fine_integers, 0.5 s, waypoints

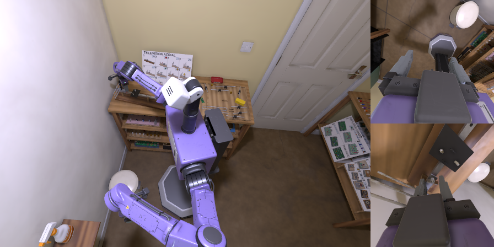R 353 -700 108, 0 0 -100, -28 96 0, 35. L 380 251 323, 0 0 -100, 0 -100 0, 94. Base. Camera 234 446 1233, -19 -52 -83, -96 26 6
35288,-69958,10756,4476,-31065,-70,3481,37963,25076,32288,31391,0,-48,9400,0,0,0

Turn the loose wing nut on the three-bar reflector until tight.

35293,-69957,10838,22740,-21723,-32,3481,37907,25128,32295,31412,5,11,9400,3,1,-2
